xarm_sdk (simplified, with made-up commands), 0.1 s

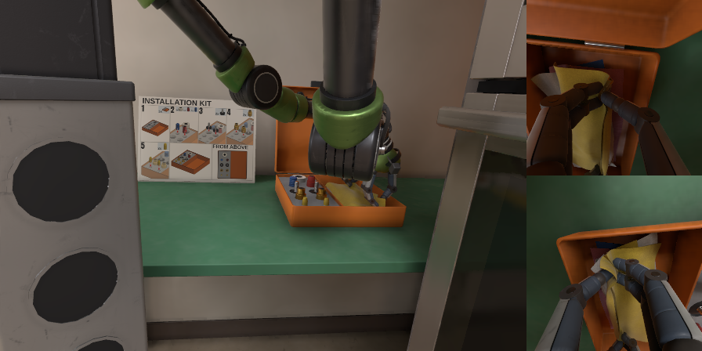R 631 -67 57, 0 1 -100, -77 64 0, 0, tips 0 -8 146, 12 6 147, -12 5 148. L 761 65 56, 5 7 -100, 77 -64 -1, 0, tips 0 -9 140, 12 -24 145, -12 -23 145. Base. Camera -174 -384 343, 70 66 -27, 69 -72 5
right.set_servo_cartesian([630.7, -67.3, 56.6, 179.7, 0.3, -129.8])
right.set_gripper_position(0)
right.move_thumb(0.0, -7.9, 146.5)
right.move_index(11.5, 6.3, 147.3)
right.move_middle(-11.5, 4.7, 148.0)
left.set_servo_cartesian([761.0, 65.1, 56.0, -179.7, -5.1, 50.2])
left.set_gripper_position(0)
left.move_thumb(0.0, -9.0, 139.7)
left.move_index(11.5, -23.7, 145.3)
left.move_middle(-11.5, -22.6, 144.9)
base.move(0.0, 0.0, 0.0)

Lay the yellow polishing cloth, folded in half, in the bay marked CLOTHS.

right.set_gripper_position(1)
right.move_thumb(0.0, 10.4, 137.3)
right.move_index(11.5, -7.5, 140.7)
right.move_middle(-11.5, -10.7, 140.8)
left.set_servo_cartesian([759.7, 66.2, 56.2, -179.6, -5.1, 50.0])
left.move_thumb(0.0, -12.5, 137.8)
left.move_index(11.5, -18.2, 143.6)
left.move_middle(-11.5, -17.5, 143.4)
